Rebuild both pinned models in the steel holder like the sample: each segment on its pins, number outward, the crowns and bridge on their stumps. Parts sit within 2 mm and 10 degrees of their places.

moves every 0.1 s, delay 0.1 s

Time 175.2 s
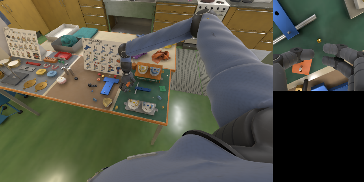C552 R481687402500600500428500431016t500480659i515519660m485518661e578555392 E480552

R503512494
R500505498
R500501499
Rm500501500
hold
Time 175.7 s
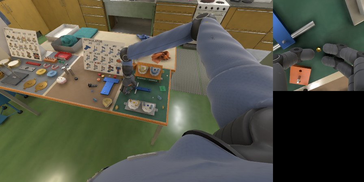C552 R482691401500600500427500431016t500480658i515519660m485518660e578557392 E480552

Rt500504500i500496500m500495500
Rt500505500i500495500
Ri500495500m500495500
Rt500504500i500495500m500495500
Ri500495500m500495500
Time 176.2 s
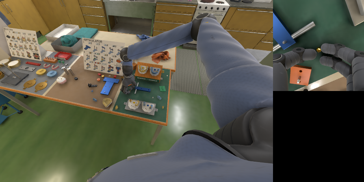C552 R483691401500600500427500431006t500485658i515513660m485513660e578557392 E480552

Rt500503500i500495500m500495500
Rt500499500i500499500m500500499
Rt500500499i500499499m500501499
Rm500501500
Rt500502499i500498499m500499500
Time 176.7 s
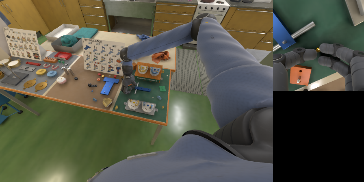C552 R483691401500600500427500431003t500486658i515511660m485510660e578557392 E480552

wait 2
R500491497501502500500e502494500
R500482494501506500500
R501475488500514500500
R502473481499523500500
R503475475499531500500e511496497
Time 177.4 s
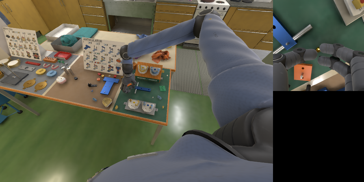C552 R483683397500600500417500444002t500486658i515511660m485509659e582553391 E480552

R504478472499535500500e510497498
R504484470499537499500e509501498
R504491469499538499500e508507498
R504493472499537500500e505499499
R504498472499536500500e500491500
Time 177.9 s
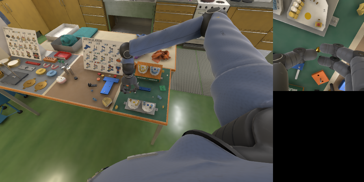C552 R486675382499600501400499508002t500486658i515511660m485509659e586552390 E480552

R504500475499531499500e500495500
R502498482499525500500e502501499
R502508486499516500500e503510499
R501511493499508500500
R500505498
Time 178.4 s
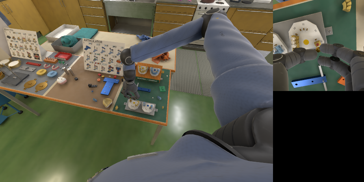C552 R488677373500600500414500551002t500486658i515511660m485509659e586553390 E480552

hold
hold
hold
R499502499
R499506499
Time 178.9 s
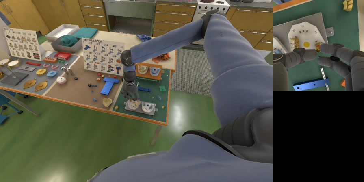C552 R488679372499600500415500552002t500486658i515511660m485509659e586554390 E480552

R499505499
R499502499
hold
R500501498
R500502498
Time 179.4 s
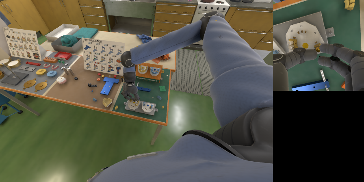C552 R488681372499600499415500552002t500486658i515511660m485509659e586555390 E480552

R500502498
hold
R499499499
R499499499
hold
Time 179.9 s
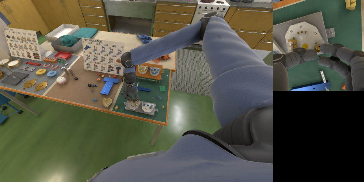C552 R488682372499600499415500552002t500486658i515511660m485509659e586556390 E480552

Rt500501500i500498499
Rt500501500i500499500
Rt500499500i500501500m500501500
Rt500497500i500503500m500503500
Rt500496500i500504500m500504500
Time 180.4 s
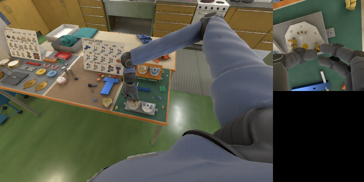C552 R488682372499600499415500552004t500485658i515512660m485510659e586556390 E480552

Ri500505500m500506500
hold
Rm500504501
R499497499
R499491499
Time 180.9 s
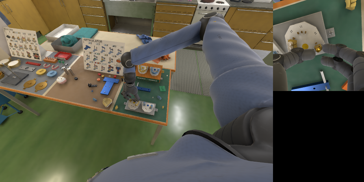C552 R488682372499600499415500552012t500482658i515517660m485516660e586556390 E480552

R498484499501497500500t500496500i500503500m500504500
R492482500501489500500t500494500i500506500m500506500
R486484501501480500500i500505500e487486503
R479488503501470500500e480487505
R474491505501462500500
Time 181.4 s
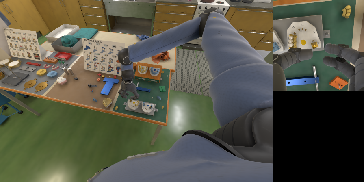C552 R482675374499600501403499526024t500476658i515522660m485522660e580550392 E480552

R473495504501458500500
R473495505502457501500
R474498505502457501500
R473498506502457501500e476489503
R473498507501457501500
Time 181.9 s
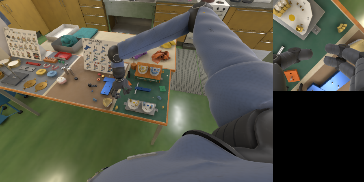C552 R468673377498600501415499447024t500476658i515523660m485523660e566545394 E480552

R472498507501457502500
R473499507501457502500e478493501
R472499508501457502500e475490501
R471498508501457502500e474491500
R472499507501457502500e474493499
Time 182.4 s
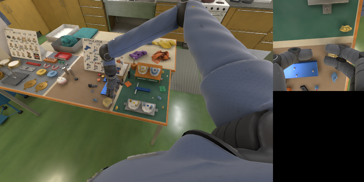C552 R453674382496600499481498402024t500476658i515523660m485523660e552540394 E480552

R471499507500457502500e472493499
R470497509500458501500e469490498
R470499509500457501500e465490497
R470500507500457501500e463491495
R468496508500457502500e461487493
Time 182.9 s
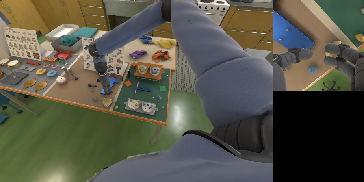C552 R437673387497600494558497419024t500476658i515523660m485523660e534533392 E480552

R469499507500457501500e458490492
R469498508500457501500e455489490
R468500508500457501500e452489487
R468503506500457501500
R468503506500457500500
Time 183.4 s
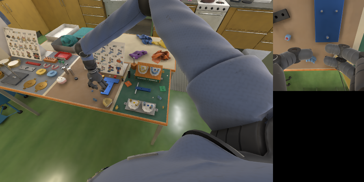C552 R420674391503600491599496487024t500476658i515523660m485523660e509527386 E480552

R469506506500459500500
R470509505500462500500
R477512503501470500500e463510484
R485511502501479500500e479517492
R494507501501489500500e492515498
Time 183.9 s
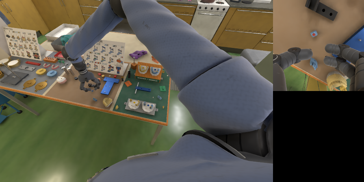C552 R407679395509599493588495548024t500476658i515523660m485523660e488528377 E480552

R498501500e497507500
Re499504500
hold
R499501498
R496505502500501500500e498516502
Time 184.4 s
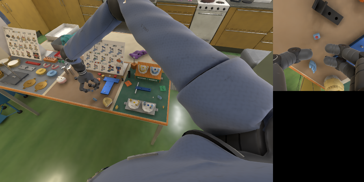C552 R406679395509599494586495551024t500476658i515523660m485523660e487529377 E480552

R494513505e498529503
R493518506500501500500e498535502
R494520504500502500500e497536501
R496514503e498528501
R498509501e498519501
